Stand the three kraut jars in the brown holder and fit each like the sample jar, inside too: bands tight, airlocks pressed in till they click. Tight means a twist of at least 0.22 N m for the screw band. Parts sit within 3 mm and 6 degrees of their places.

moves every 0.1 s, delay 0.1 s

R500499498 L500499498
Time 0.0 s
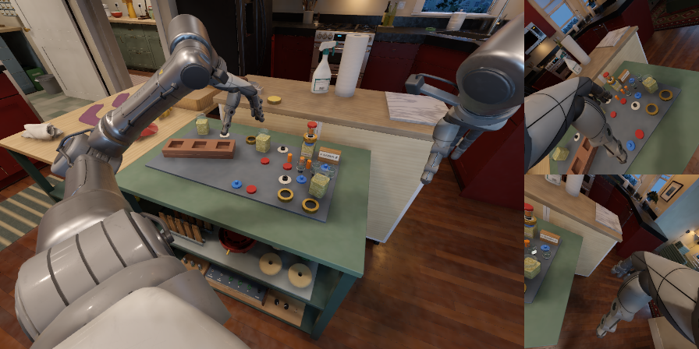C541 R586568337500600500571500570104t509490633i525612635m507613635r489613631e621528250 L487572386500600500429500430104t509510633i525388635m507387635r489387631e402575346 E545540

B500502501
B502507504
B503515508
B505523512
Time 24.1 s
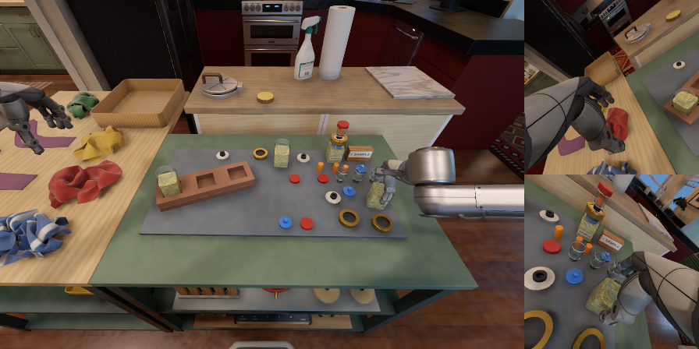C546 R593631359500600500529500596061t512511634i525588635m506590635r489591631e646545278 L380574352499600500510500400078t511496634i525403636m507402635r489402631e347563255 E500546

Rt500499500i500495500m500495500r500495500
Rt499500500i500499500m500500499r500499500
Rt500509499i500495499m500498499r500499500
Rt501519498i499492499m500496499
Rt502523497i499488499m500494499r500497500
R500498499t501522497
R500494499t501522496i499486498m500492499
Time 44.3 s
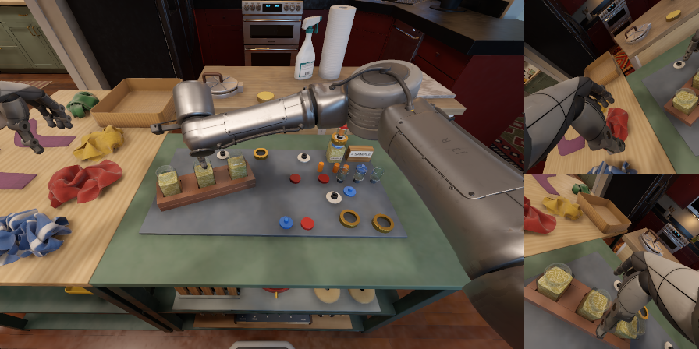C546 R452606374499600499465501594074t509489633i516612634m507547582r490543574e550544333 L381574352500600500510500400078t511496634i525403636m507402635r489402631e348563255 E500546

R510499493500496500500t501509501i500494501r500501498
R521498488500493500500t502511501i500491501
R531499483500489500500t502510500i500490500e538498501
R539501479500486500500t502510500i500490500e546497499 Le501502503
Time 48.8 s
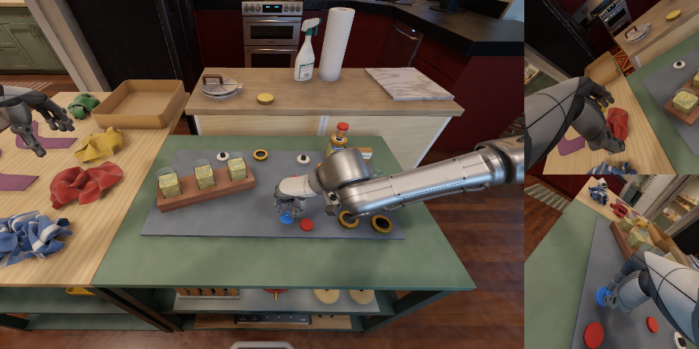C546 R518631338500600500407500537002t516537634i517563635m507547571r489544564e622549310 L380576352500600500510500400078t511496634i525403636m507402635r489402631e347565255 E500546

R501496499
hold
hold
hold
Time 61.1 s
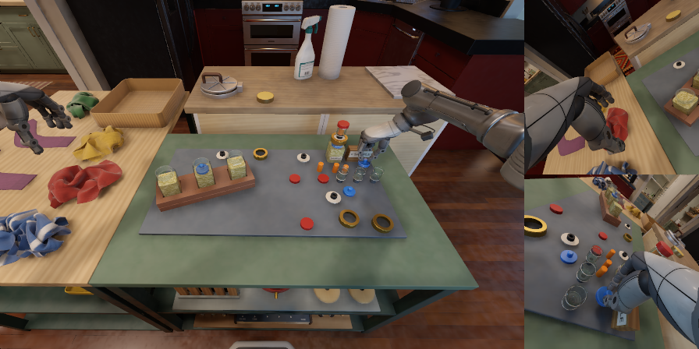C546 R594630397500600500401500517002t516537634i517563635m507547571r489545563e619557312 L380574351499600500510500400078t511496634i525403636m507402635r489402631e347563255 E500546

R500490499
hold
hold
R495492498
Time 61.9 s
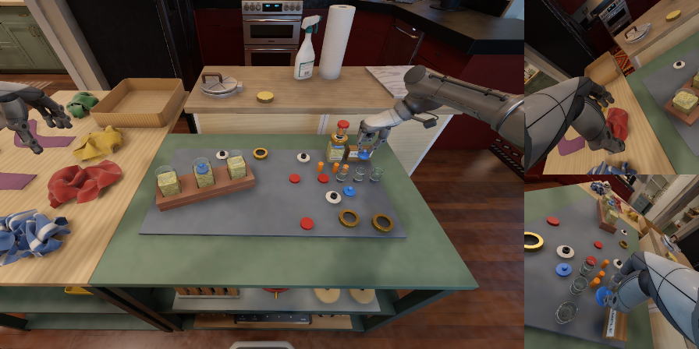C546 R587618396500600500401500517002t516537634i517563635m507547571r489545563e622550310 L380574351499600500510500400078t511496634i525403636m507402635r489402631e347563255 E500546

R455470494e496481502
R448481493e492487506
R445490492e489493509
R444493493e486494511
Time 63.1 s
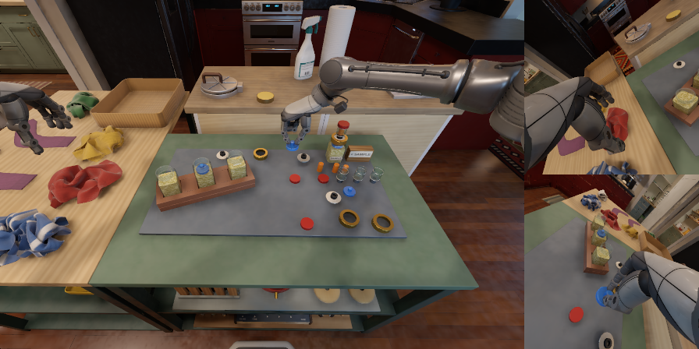C546 R518606388500600499401500517002t516537634i517563635m507547571r489545563e601537323 L380574351499600500510500400078t511496634i525403636m507402635r489402631e347563255 E500546

R445494492
R445495492
R445496492e460496513
R448499493e459497512
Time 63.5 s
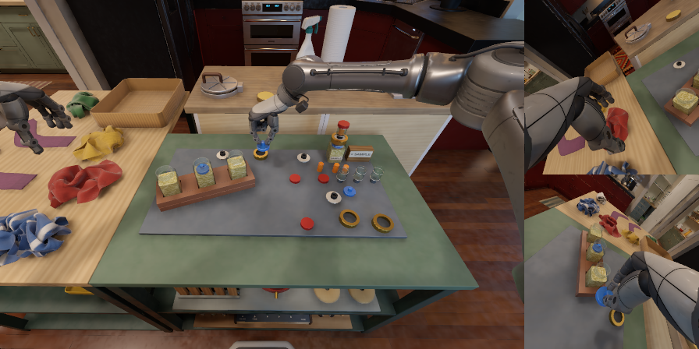C546 R495604385500600499401500517002t516537634i517563635m507547571r489545563e586535329 L380574351499600500510500400078t511496634i525403636m507402635r489402631e347563255 E500546

R452501493e461501510
R464503494e469502507
R477503496e479503504
R490501497e490504502
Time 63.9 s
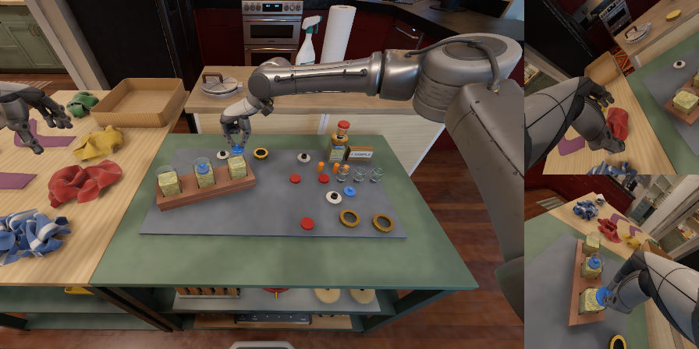C546 R479606383500600499401500517002t516537634i517563635m507547571r489545563e574535332 L380574351500600500510500400078t511496634i525403636m507402635r489402631e348563255 E500546

hold
R501499499
hold
R501500499t500504499
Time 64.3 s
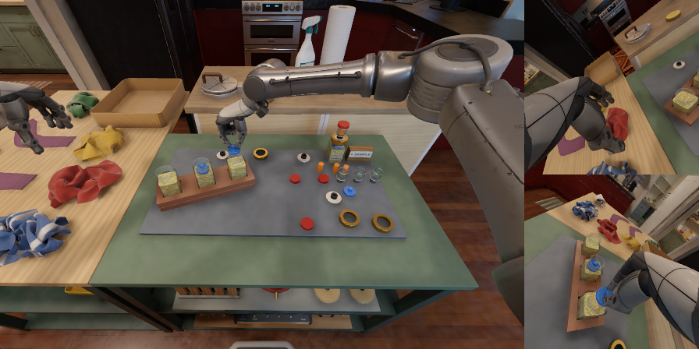C546 R478606383500600500401500517002t516537634i517563635m507547571r489545563e573535332 L380574351499600500510500400078t511496634i525403636m507402635r489402631e347563255 E500546

R502503499t500503499
R503506499i500496499m500500501r500500501
R503509499i500497499
R502510499t500503499m500500502r500499502
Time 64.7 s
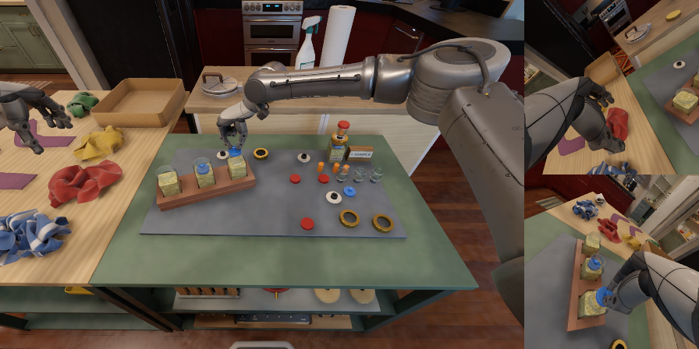C546 R478608383500600500401500517003t516537634i517563635m507547572r489545564e574537332 L380574351500600500510500400078t511496634i525403636m507402635r489402631e348563255 E500546

R502510499
R501510499t500502500m500500502r500499502
R501509498
R501507498i500498499
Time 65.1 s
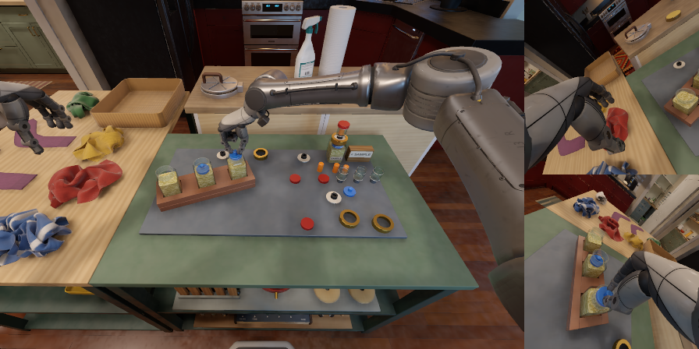C546 R478612383500600500401500517003t516536634i517563635m507547574r489544566e574539332 L380574351500600500510500400078t511496634i525403636m507402635r489402631e348563255 E500546

R502504499m500500501r500500501
hold
R501499499
hold
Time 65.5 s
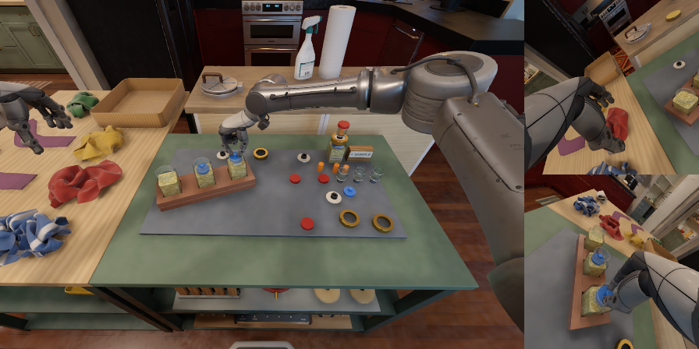C546 R479614383500600500401500517003t516536634i517564635m507547575r489544567e573541332 L380574351500600500510500400078t511496634i525403636m507402635r489402631e348563255 E500546

Ri500498500
Rt500501500i500499500
Rt500499500i500501500
hold
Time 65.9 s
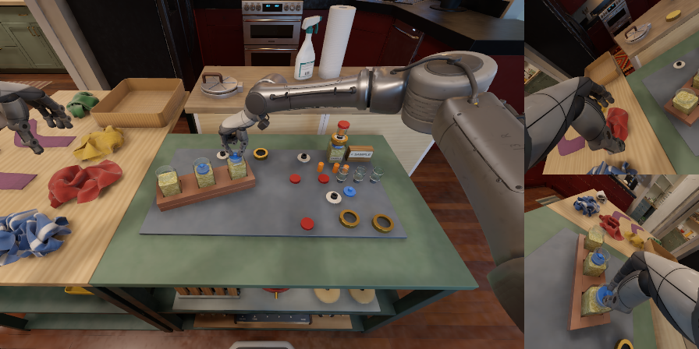C546 R478614383500600500401500517003t516536635i517564635m507547575r489544567e573541332 L380574351500600500510500400078t511496634i525403636m507402635r489402631e348563255 E500546

Rt500499500i500501500
Rt500498500i500502500
Rt499496500i499504500
hold
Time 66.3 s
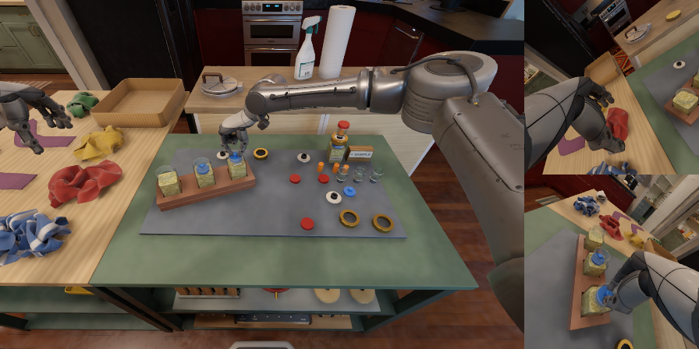C546 R478614383500600500401500517004t516536634i517565635m507547575r489544567e573541332 L380574351500600500510500400078t511496634i525403636m507402635r489402631e348563255 E500546

Rt499495500i499505500
hold
R501499499t499494501i499506501
R502492498t498489501i499511501m500500502r500500502
R503483498t498488501i499513502r500499503e500490499
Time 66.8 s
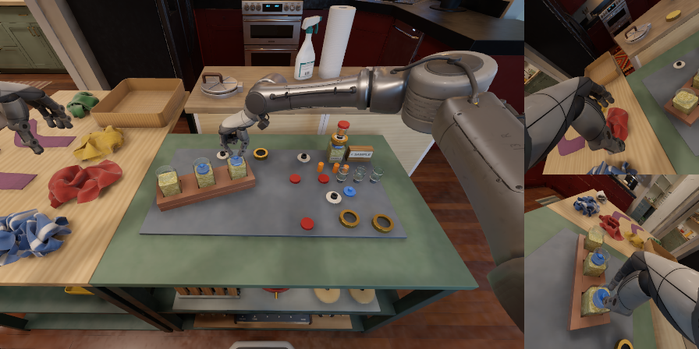C546 R478614383500600500401500517007t516534634i517567634m507547575r489544567e574540332 L380574351500600500510500400078t511496634i525403636m507402635r489402631e348563255 E500546

R510472498500499500500t498489501i499511501m500499503r500499503e505485498
R519465496500497500500t500498500i500500501m500500502r500500502e514485496
R534472493500494500500t500503500i500496500m500500502e528493493
R547485492500492500500t501505500m500500502r500500501e536501491
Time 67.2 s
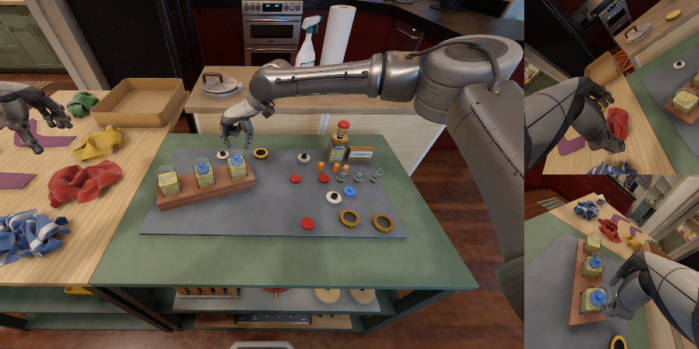C546 R484602382500600500401500514023t514523635i516578636m507547578r489543570e581534330 L380574351500600500510500400078t511496634i525403636m507402635r489402631e348563255 E500546

R555498492500490500500i500497499e540509489
R556504491499490500500e538511488
R554509491499490500500e535512487
R553511491499490500500
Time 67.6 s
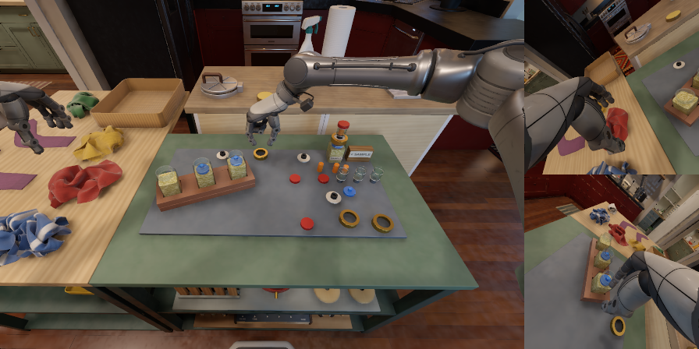C546 R505602379499600501400499501017t515527635i516574635m507547580r489543571e598536324 L380574351500600500510500400078t511496634i525403636m507402635r489402631e347563255 E500546

R554512491499490500500
R555512491499490499500
R555513491499491499500e525511486
R554513491499491500500e522508487
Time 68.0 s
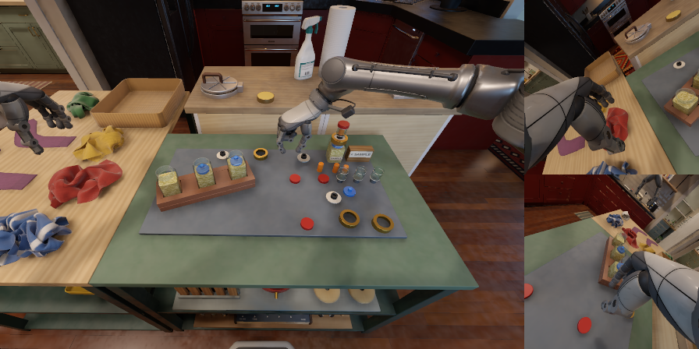C546 R527607376500600501401500487016t515528635i516574635m507547580r489543571e612542317 L380574351500600500510500400078t511496634i525403636m507402635r489402631e347564255 E500546

R554513491499490500500
R554512491499490499500
R555513491499490499500
R554513491500490500500e516509487
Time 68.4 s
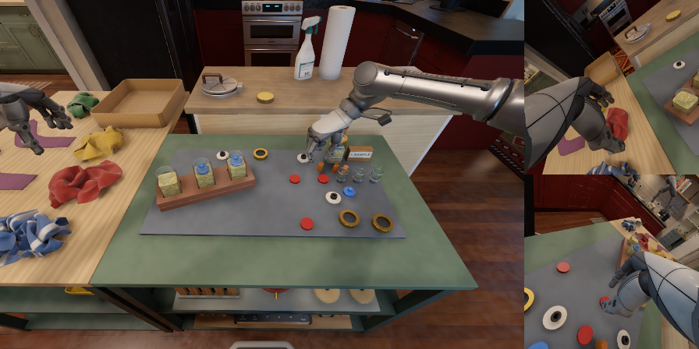C546 R547612373499600500403499476016t515528635i516574635m507547580r489543571e619545312 L380574352500600500510500400078t511496634i525403636m507402635r489402631e347564255 E500546

R554516492500491500500e513507490
R550520492499491499500
R538529494499493499500
R525536495500496499500
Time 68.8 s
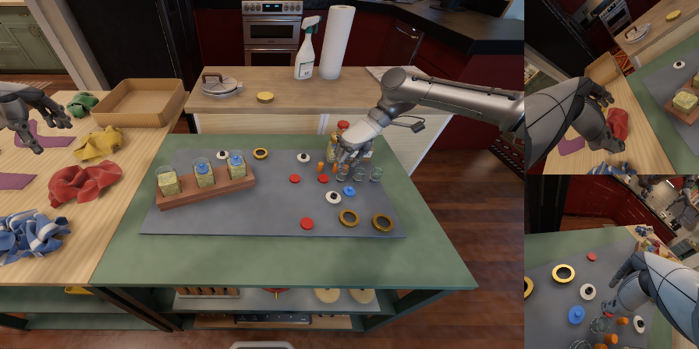C546 R570619370499600500408499462016t515528635i516574635m507547580r489543571e626549306 L380574352499600500510500400078t511496634i525403636m507402635r489402631e347563255 E500546

R513533497500498499500
R505523498
R501511499
hold
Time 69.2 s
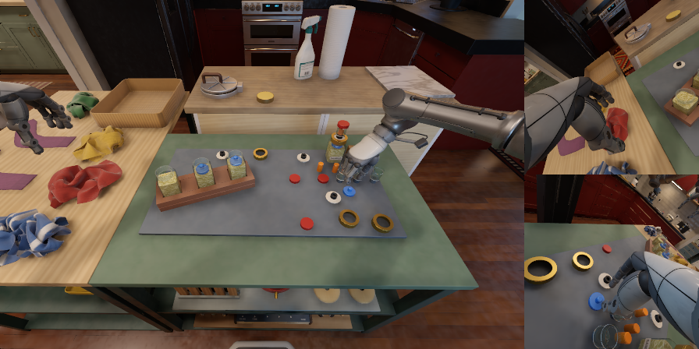C546 R575632369500600500409499459016t515528635i516574635m507547580r489543571e626555306 L380574352499600500510500400078t511496634i525403636m507402635r489402631e347563255 E500546

hold
hold
R501504499e497502503
R501509499e495503505
R501513498
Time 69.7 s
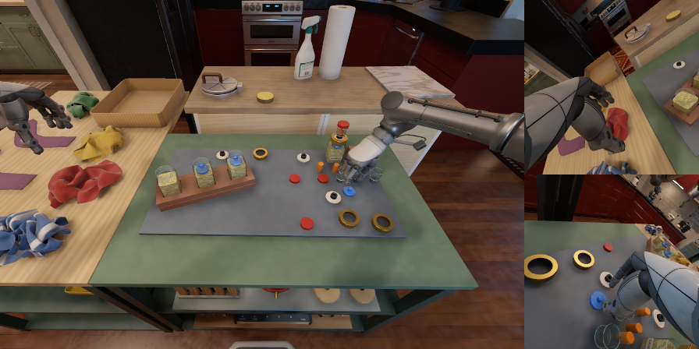C546 R575633369500600500409500459016t515528635i516574635m507547580r489543571e626555306 L380574352499600500510500400078t511496634i525403636m507402635r489402631e347563255 E500546

R501515498t500503499i500499500
R501514498t501505499i500496500
R500510499t501505500i500494500
R500506499i501492500
